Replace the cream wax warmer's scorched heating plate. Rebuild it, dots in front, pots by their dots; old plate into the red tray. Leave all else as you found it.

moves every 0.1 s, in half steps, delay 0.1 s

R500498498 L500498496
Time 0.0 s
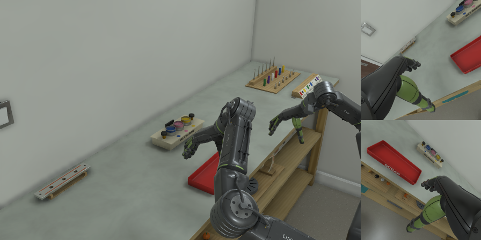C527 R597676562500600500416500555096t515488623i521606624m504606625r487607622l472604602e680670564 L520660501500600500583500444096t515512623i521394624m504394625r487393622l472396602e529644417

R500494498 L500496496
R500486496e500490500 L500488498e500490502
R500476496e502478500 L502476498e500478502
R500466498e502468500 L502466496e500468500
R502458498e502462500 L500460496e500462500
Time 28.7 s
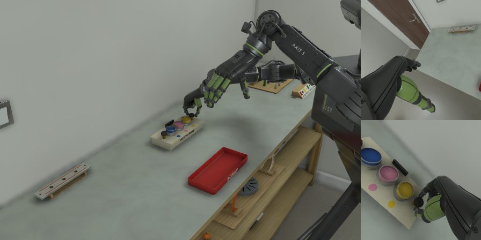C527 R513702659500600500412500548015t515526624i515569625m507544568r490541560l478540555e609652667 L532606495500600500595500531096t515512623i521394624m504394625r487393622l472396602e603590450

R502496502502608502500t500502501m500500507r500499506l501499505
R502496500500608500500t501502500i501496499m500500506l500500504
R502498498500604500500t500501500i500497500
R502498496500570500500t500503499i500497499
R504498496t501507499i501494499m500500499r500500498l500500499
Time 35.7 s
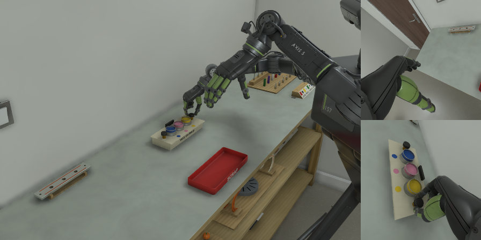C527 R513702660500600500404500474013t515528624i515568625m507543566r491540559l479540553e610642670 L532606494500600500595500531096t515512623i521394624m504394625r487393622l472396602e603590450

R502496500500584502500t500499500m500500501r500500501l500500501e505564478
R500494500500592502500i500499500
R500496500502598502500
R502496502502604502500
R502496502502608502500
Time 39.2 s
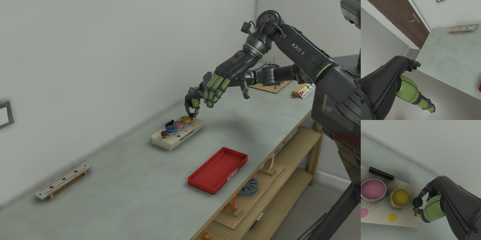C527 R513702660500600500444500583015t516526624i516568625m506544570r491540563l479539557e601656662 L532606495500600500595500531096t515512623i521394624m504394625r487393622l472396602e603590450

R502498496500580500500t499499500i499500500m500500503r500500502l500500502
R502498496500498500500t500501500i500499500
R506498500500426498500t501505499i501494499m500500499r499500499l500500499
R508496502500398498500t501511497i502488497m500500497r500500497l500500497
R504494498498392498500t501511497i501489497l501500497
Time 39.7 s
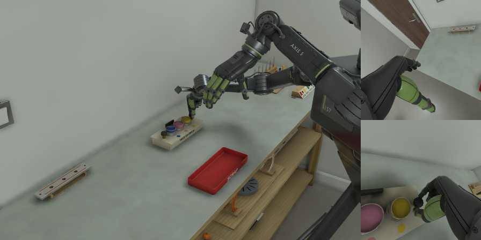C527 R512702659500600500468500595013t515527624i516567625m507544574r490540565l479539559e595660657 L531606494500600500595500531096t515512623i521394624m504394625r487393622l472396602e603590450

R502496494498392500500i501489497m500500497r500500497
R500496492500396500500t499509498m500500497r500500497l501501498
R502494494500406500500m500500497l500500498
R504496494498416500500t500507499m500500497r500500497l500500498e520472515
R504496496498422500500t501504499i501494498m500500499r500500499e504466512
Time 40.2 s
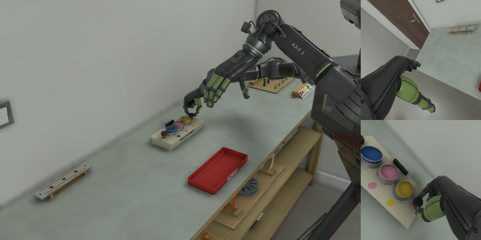C527 R513702660501600501404501529009t515531623i515566625m507544569r490540561l479540555e611648669 L532606495500600500595500531096t515512623i521394624m504394625r487393622l472396602e603590450

R504496496498426500500t501500500i500499500m500500502r500500501l500500501
R504496498498428500500t502499500i500501500m500500502
R504494500498466502500
R502496498498524502500e508508500
R504498498500564500500e516536492
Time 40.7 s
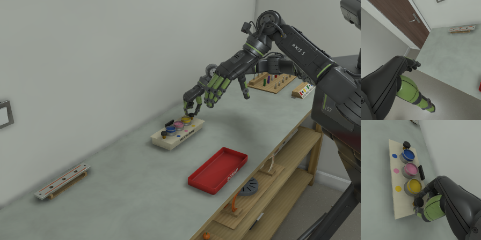C527 R513702660500600500405500470012t515529624i515568625m507544569r491540561l479539555e610643670 L532606494500600500595500531096t515512623i521394624m504394625r487393622l472396602e603590450

R504496500500580500500e511564480
R500494500500588502500e497556478
R500496502502596502500i500498500
R502496502502602502500
R502498502500606502500i500497500
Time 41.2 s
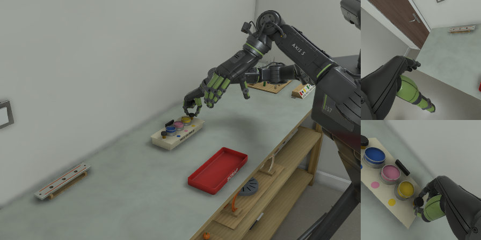C527 R513702659501600500409501542012t515529623i515569625m507544569r491540561l479539555e610654666 L532606494500600500595500531096t515512623i521394624m504394625r487393622l472396602e603590450

R502498502500608502500i500497499
R502496500502608502500i501497499m499500505r499500505l500500504
R502498500502606500500t500505499i501493498m499500503r499500503l500500503
R502498498500558500500t501510498i501490498m500500499r500501499l500501499
R502498498500474498500t502511498i501490498r500500497
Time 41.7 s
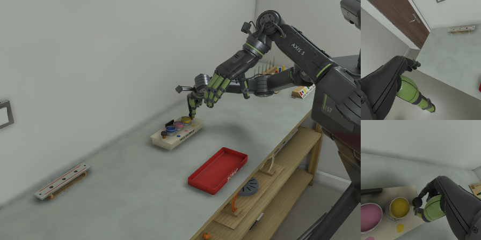C527 R513702659500600500486500599011t514528624i516566625m506543572r490540564l479539558e591664652 L532606495500600500595500531096t515512623i521394624m504394625r487393622l472396602e603590450

R506498502500414498500i502489498m500500497r500500497
R506496500500396500500t502511497i502489497m500500497r500500497l501501498
R504498498500394498500m500500497l501501498
R502498496500392498500t499511497i501488497m500500497r500501497l500501498
R502498496498398500500m500500497r500501497l500500498
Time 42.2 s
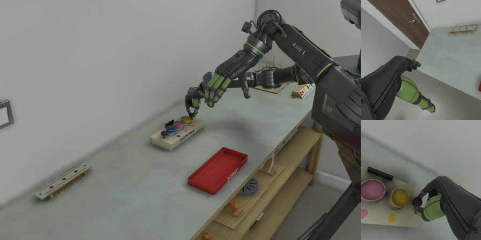C527 R513702660500600500430500571009t517531624i515566625m506544567r490540560l479541554e605656664 L532606495500600500595500531096t515512623i521394624m504394625r487393622l472396602e603590450

R502498496498408500500e531468521
R504498496498416500500t501507498i502489497l500500499
R504498498498420500500t501503499i501496499m500500501r500500501e500466512
R504498498498424500500t501499500i500501500l500500501
R504496498500440500500t502498500i500503500
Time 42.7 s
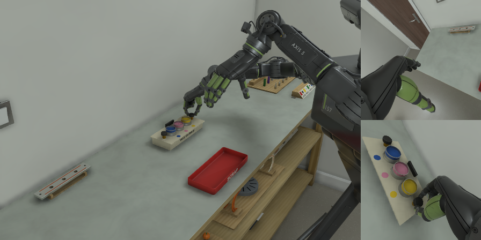C527 R513702660500600500400500493009t514530624i515566625m507544564r490541557l478541552e612647669 L532606495500600500595500531096t515512623i521394624m504394625r487393622l472396602e603590450

R504496498500494500500i500502500
R502496500500550502500t501499500e514528494
R504498500500576502500i500499500e514554484
R502496500500582502500t500499500i500499500m500500502r500499502l500500501
R500496500500586502500t500498500m500500503r500500502
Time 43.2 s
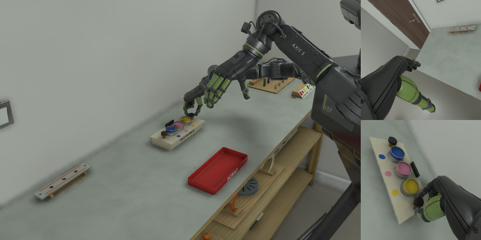C527 R513702659500600500400500501013t516528624i515569625m507544565r490541558l478541553e613651668 L532606494500600500595500531096t515512623i521394624m504394625r487393622l472396602e603590450

R500496500500594502500r500500502l500500502
R502496500500602502500r500500501
R502496500500606502500
R502498502500608502500t499502501i500495500m500500506r500499506l501498505
R502498500500608500500t500501500i501496499r500499505l501498504
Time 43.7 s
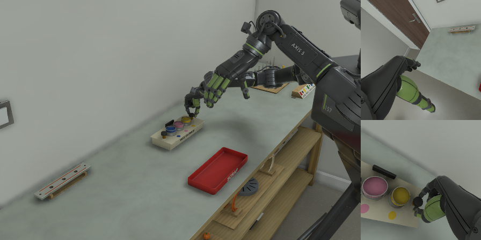C527 R513702659500600500439500579015t515527624i515569625m507543568r490541561l478541555e603658662 L532606495500600500595500531096t515512623i521394624m504394625r487393622l472396602e603590450

R502498498500596500500t500507499i501492498m500500502r500500502l501499502
R502498498502526500500t500501500i500498500m500500502r500500501l500500501
R504498500502444498500t501505499i501494499m499500500r500501500l500500499
R506496500500402498500t502509498i502489498m500500497r500500497l500500498
R506496498498392498500t501512497i502488497m500500497
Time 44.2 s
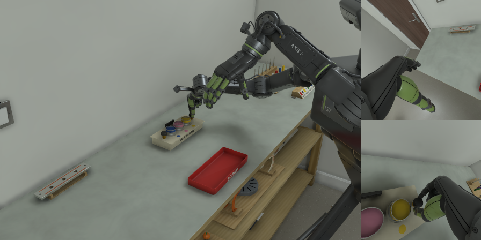C527 R512702659500600501474499597011t515528624i515566625m507543573r490540565l479539559e594663655 L531606494500600500595500531096t515512623i521394624m504394625r487393622l472396602e603590450

R504496496498390498500t499512497i501488496m500500497l501501497
R502496494500392498500i501487496m500500497r500500497
R502496496500402500500t498509497m500500497l501501498
R504496496498412500500m500500497r500500497l500500498e525464521
R504496496498416500500t500505499i501492498m500500499r500500499l500500499e510460516
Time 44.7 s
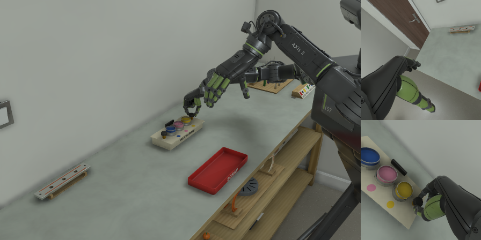C527 R513702660501600501406501533009t515531624i515566625m506543568r491540561l479540555e611652667 L532606495500600500595500531096t515512623i521394624m504394625r487393622l472396602e603590450

R504496498498420500500t501501500i500498500m500500501r500500501l500500501
R504496500498424500500t502498500i500502500m500500502
R504496498498458502500i500502500
R504496498500518502500t501498500e508508500
R504496498500562502500e518534493
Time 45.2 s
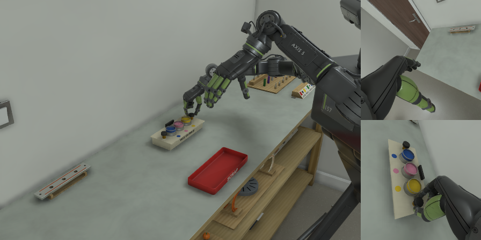C527 R513702660500600500405500469012t516529624i515568625m507543569r491540561l479540555e610646669 L532606495500600500595500531096t515512623i521394624m504394625r487393622l472396602e603590450

R502496498500578502500e510544486
R500496500500582502500
R500498500500588502500
R500496500500596502500
R502496502500604502500
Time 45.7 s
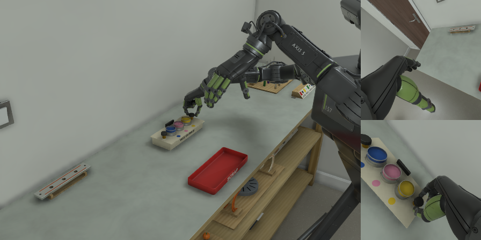C527 R513702659500600500407500538014t516528624i515570625m507543569r491540561l479540555e611654667 L532606495500600500595500531096t515512623i521394624m504394625r487393622l472396602e603590450

R502496502502608502500
R502498502502608500500t499499501i500499500m500500505r499500505l500499504
R502498500500606500500t500503500i501495499r499500504
R502498496500592500500t499499500i500498500r500500504
R502498496500552500500t500505499i500495499r500500501
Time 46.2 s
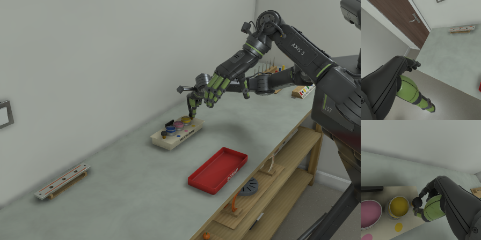C527 R513702659500600500481500598014t515527624i515568625m507543572r490540564l479539558e592663653 L532606495500600500595500531096t515512623i521394624m504394625r487393622l472396602e603590450

R504498498500516500500t501509498i501492498m500500498r500501498l500500498
Rt501512497i502488497m500500497r500500497l501500497
Rm500500497r500500497
Rt500511497i501488497m500500497r500500497l501501497
Rt500510497i501490497m500500497r500500497
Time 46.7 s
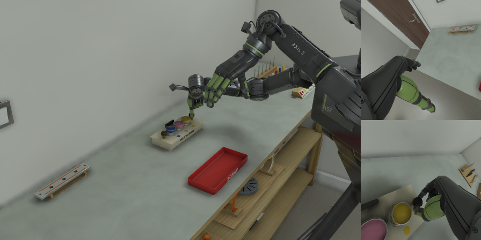C527 R512702659500600500504500600010t516530624i516566625m507543571r490540563l479539557e587665648 L532606495500600500595500531096t515512623i521394624m504394625r487393622l472396602e603590450

R502498500500468500500t500506499i501493499m500500497l500501498
R504498502500426500500t500504499i501495499m500500497r500501497l500500498
R506496500500400498500m500500497l500501498
R504498498500394498500t499507498i500494498
R502498496500392500500t498508498i501492498m500501498r500501498l500501499
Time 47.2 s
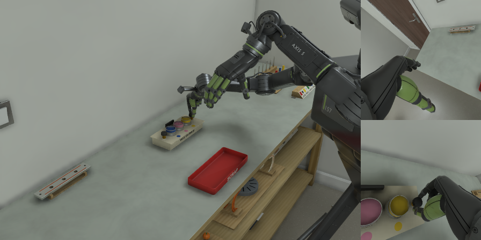C527 R513702659500600500459500591010t517529624i516566625m507543566r490541559l479540553e597661658 L532606494500600500595500531096t515512623i521394624m504394625r487393622l472396602e603590450

R502496496498392500500t498509498i501490498m500501498l500501499
R502496496498400500500t498509497i502489497
R504498496500410500500t499509498i502487497m500501498r499501499l500500499e527466521
R504498496500416500500t500506499i502491498m500501499
R504496498498422500500t501502500i500497500m500500501r500501500e496468510
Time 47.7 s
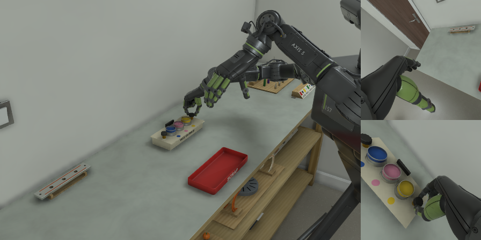C527 R513702660501600500402500520009t515531623i515567625m507544563r490542557l478542552e612650669 L532606495500600500595500531096t515512623i521394624m504394625r487393622l472396602e603590450

R504496498498424500500t502499500i500501500r501499501l500500501
R504496498500448500500t502498500i500502500
R502496498500506502500t501498500
R502496498500554502500i500501500e516534492
R504498498500576502500i500499500e514554484
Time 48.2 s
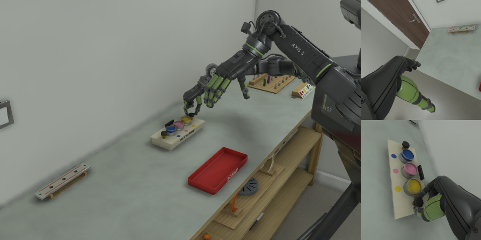C527 R513701660500600500403500475013t516529624i515569625m507544564r491541557l478542552e611645670 L531606494500600500595500531096t515512623i521394624m504394625r487393622l472396602e603590450

R502496500500582502500t500499500i500499500
R500496500500586502500
R500498500500594502500
R500498500500602502500t500499500
R502496502500606502500
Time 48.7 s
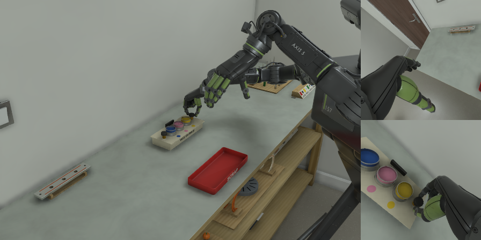C527 R513702659500600500414500551014t516528624i515569626m507544564r491541557l478542552e609654666 L532606495500600500595500531096t515512623i521394624m504394625r487393622l472396602e603590450

R502496502500608502500t499499500i500498499m499499510r499499509l501497507
R502498500500608500500t500504500i501494499m499499509r499499508l501498507
R502498498500592500500t500508498i501491498m500500505r499500504l501499504
R502496498500516498500t501513497i502488497m500500497r500500497l501501498
R504498500500438498500m500500497r500500497
